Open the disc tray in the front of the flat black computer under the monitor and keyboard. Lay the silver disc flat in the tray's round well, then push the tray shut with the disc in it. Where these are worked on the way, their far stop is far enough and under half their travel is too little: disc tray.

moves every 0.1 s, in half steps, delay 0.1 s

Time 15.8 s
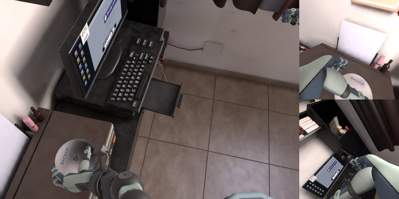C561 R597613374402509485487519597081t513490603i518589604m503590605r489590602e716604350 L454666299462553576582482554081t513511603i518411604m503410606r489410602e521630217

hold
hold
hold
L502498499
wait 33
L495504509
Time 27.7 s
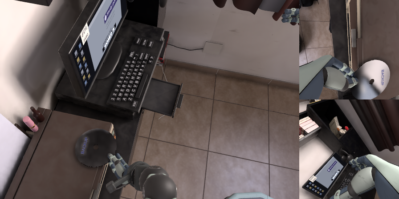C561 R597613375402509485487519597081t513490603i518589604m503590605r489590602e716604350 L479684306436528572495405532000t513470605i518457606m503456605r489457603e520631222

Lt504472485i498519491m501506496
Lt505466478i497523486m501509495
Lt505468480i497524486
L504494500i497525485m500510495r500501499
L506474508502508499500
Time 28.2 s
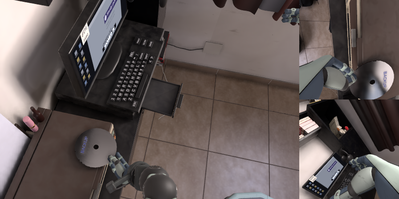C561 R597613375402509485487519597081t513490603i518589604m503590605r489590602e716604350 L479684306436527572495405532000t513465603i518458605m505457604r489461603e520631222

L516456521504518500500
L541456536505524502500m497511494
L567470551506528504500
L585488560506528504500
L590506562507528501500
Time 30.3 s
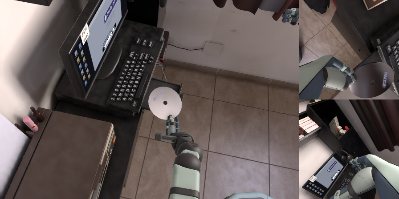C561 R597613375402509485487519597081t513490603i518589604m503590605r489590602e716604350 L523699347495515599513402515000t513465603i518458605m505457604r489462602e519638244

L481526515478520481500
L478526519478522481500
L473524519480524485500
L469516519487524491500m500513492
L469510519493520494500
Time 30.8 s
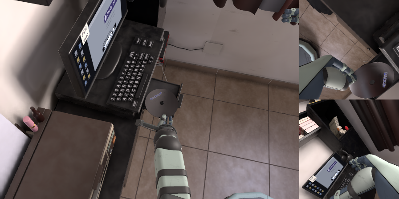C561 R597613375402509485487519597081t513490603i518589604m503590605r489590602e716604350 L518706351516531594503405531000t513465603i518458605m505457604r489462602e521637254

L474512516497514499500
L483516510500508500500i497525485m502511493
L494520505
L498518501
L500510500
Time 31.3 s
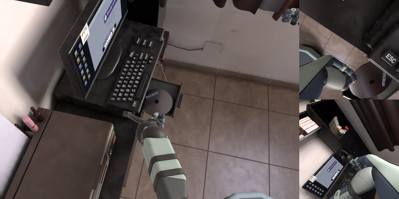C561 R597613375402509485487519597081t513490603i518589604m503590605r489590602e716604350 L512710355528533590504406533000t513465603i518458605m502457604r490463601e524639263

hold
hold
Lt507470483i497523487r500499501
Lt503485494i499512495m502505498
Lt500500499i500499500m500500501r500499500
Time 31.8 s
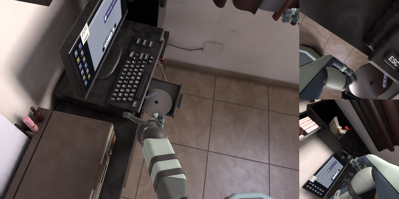C561 R597613375402509485487519597081t513490603i518589604m503590605r489590602e716604350 L512711355527533590504406533000t512466603i518459605m501457604r490463601e524639263

Lt500500499m500499500
Lt501500499i502499500
Li501496501m499499499r500498500
Lt501499500i500496500m499498500r500498500
Lt501503500i501491499m499494500r500494500
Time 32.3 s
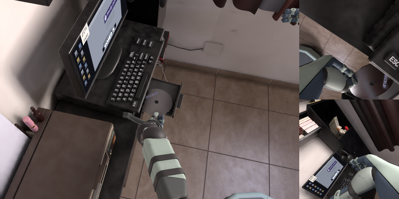C561 R597613375402509485487519597081t513490603i518589604m503590605r489590602e716604350 L512711355527533590504406533000t512470603i517458605m502456604r490462601e524639263

Lt501508500i501484498m500491500r500491500
Lt501510501i500485499m501490501r500487501
Lt500506501i500491500
Li500498501m502496501r500491501
hold
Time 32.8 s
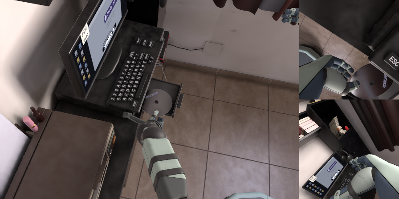C561 R597613375402509485487519597081t513490603i518589604m503590605r489590602e716604350 L512711355527533590504406533022t513478604i518443605m502445605r490448602e524639263

L490502487506500499500
L472506471518500496500
L466514465524500496500
L478520471523500496500
L494516487514500498500
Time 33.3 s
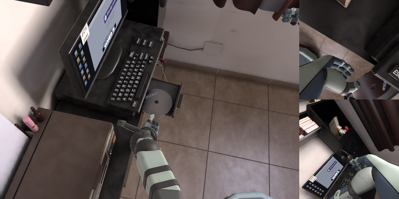C561 R597613375402509485486519597081t513490603i518589604m503590605r489590602e716604350 L508713351528524593502403524023t513479605i518443605m503444605r490443602e522643256

L504510505
L509502520503500501500
L512500525
L513498534
L515498544
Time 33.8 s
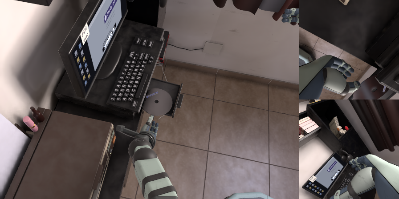C561 R597613375402509485487519597081t513490603i518589604m503590605r489590602e716604350 L508715352528517594502402517023t513479605i518443605m503444605r490443602e522646256

L516498541
L512498532
L513498523t501498500
R501500502 L504492505
R501498497 L496484477
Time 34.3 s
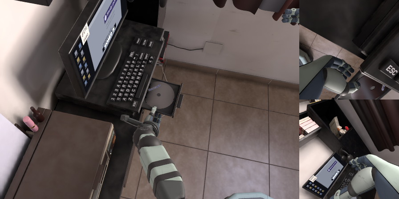C561 R597613375402509485487519597081t513490603i518589604m503590605r489590602e716604350 L511715361528517594502402517023t512479605i518443605m503444605r490443602e526648265

L491482447
L486486430
L489490432
L492494453
hold
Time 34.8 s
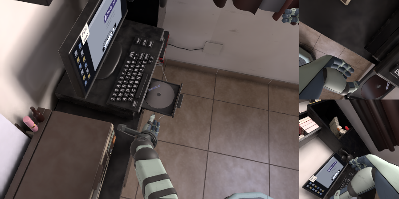C561 R597613374402509485486519597081t513490603i518589604m503590605r489590602e716604350 L508712350528517595502401517022t512478604i518443605m503444605r490443602e521644253

L502500495
hold
Lr500501500
L516498497502494499500t500496500i500503500m500504500r500504500
L541498493504482500500t500495500i500504500m500505500r500506500
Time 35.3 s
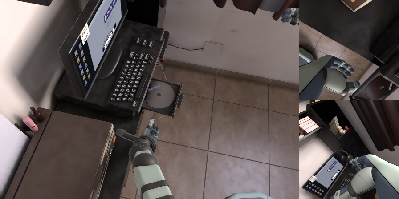C561 R597613375402509485487519597081t513490603i518589604m503590605r489590602e716604350 L508712347528517595502402517022t512478604i518443605m503444605r490443602e520644250

L566496490505472502500t500495500i500504500m500505500r500506500
L580494488508464503500t500495500i500505500m500505500r500505500
L587494489507462501500t500496500i500505500m500504500e500520480
L587496489507460501500t500496500i500505500m500503500
L577494500510460502500t500494498i500503499m500502499
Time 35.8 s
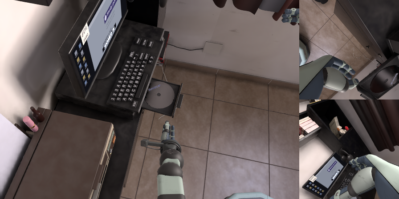C561 R597613375402509485486519597081t513490603i518589604m503590605r489590602e716604350 L524712345503513599500401513008t513471605i518450605m503451605r490451602e519646242

L561496514510460502500t501485495i499507497m501505498
L538498531507462501500t500500501i500501500m500501500
L521500546507462501500t500504502m500499501
L501500546505470502500i500499501
L485500535503480503500
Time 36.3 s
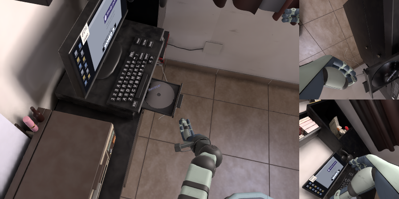C561 R597613375402509485487519597081t513490603i518589604m503590605r489590602e716604350 L536711351469506595498400505000t513466604i518453605m503454605r490452602e523652254

L469500523503490501500
L457498517
L444498517
L430498521
L422500522
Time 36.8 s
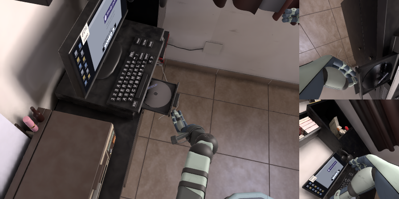C561 R597613375402509485487519597081t513490603i518589604m503590605r489590602e716604350 L527711358460503592498400503003t513468605i517453605m503453605r490452602e524653259

L420500523
L423498524i500499501
L428498522
L444498517i501498501
L463500510i501498500
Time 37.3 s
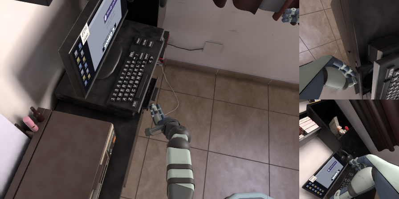C561 R597613375402509485487519597081t513490603i518589604m503590605r489590602e716604350 L507711364460503592498400503003t513468605i517453606m503453605r490452602e525651261

L476500506
L482498504
L487498501500498500500
Li500499500
L499500498
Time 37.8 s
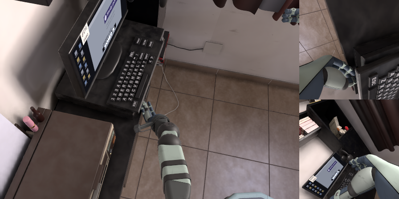C561 R597613375402509485487519597081t513490603i518589604m503590605r489590602e716604350 L500711366460503592498400503003t513468605i518452605m503453605r490452602e526651263

hold
Lr500501500
L514498492t500504500i500495501m500497500r500497500
L535498480t500507500i500491501m500493500r500493500
L553490467t500509500i500491500m500491500r500492500
L566480457i500495500r500494500
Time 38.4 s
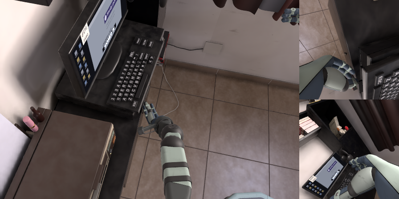C561 R597613375402509485486519597081t513490603i518589604m503590605r489590602e716604350 L504711364460504591498400503013t513473605i518446606m503448605r490447602e525651262

L569470453m500497500e485492463
L569464453e490494467
L558466458
L544472467
L529482478
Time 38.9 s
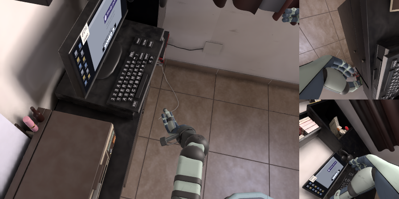C561 R597613375402509485486519597081t513490603i518589604m503590605r489590602e716604350 L521704353460504591498400503022t513478605i518443606m503444605r490443602e522649253

hold
hold
hold
hold
hold
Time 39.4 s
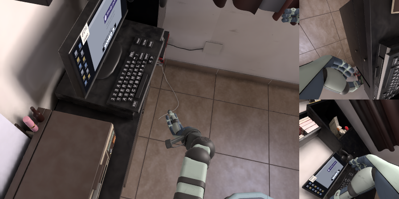C561 R597613375402509485487519597081t513490603i518589604m503590605r489590602e716604350 L523702351460504591498400503022t513478605i518443606m503444605r490443602e521648251

hold
hold
hold
hold
hold
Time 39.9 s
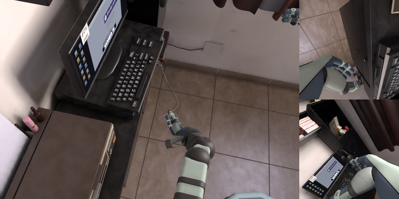C561 R597613375402509485487519597081t513490603i518589604m503590605r489590602e716604350 L523702351460504591498400503022t513478605i518443606m503444605r490443602e521648251

done
